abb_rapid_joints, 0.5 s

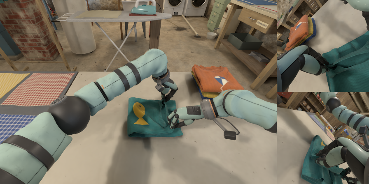R joints 57 72 -45 116 127 -49 -33, 474 -126 44, 5 34 -94, 13 93 34, 0, tips 13 31 105, 20 43 106, 6 43 106. L joints 95 10 -51 50 99 -88 7, 603 -118 44, -5 17 -98, -30 94 18, 0, tips 11 -32 105, 18 -43 105, 3 -42 104. Torso joints 141. Base. Head 0 28. Camera 226 -2 452, 72 0 -70, 0 -100 0
T_ROB_R: MoveAbsJ [56.8,72.3,-45.3,115.7,127.4,-48.9,-32.7], vmax, fine, tool0;
T_ROB_R: g_MoveTo 0.0;
T_ROB_R: Set_thumb [13.2,30.7,104.8];
T_ROB_R: Set_index [19.7,42.5,105.7];
T_ROB_R: Set_middle [5.7,43.2,106.0];
T_ROB_L: MoveAbsJ [95.2,9.8,-50.7,49.7,98.8,-87.7,6.6], vmax, fine, tool0;
T_ROB_L: g_MoveTo 0.0;
T_ROB_L: Set_thumb [11.3,-31.7,104.8];
T_ROB_L: Set_index [18.3,-42.8,105.4];
T_ROB_L: Set_middle [3.4,-42.3,104.2];
Set_torso [140.9];
Set_base [0.0,0.0,0.0];
Set_head [0.0,28.5];

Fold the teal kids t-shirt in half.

T_ROB_R: MoveAbsJ [56.7,71.7,-45.5,115.3,126.9,-48.8,-32.9], vmax, fine, tool0;
T_ROB_R: g_MoveTo 0.2;
T_ROB_R: Set_thumb [15.1,52.2,96.2];
T_ROB_R: Set_index [16.1,28.5,99.5];
T_ROB_R: Set_middle [4.3,34.8,101.6];
T_ROB_L: MoveAbsJ [94.9,9.8,-50.8,49.8,98.6,-87.5,6.5], vmax, fine, tool0;
T_ROB_L: Set_thumb [14.9,-52.4,96.3];
T_ROB_L: Set_index [16.3,-30.3,100.1];
T_ROB_L: Set_middle [3.4,-37.9,102.1];
Set_base [0.1,0.0,0.0];
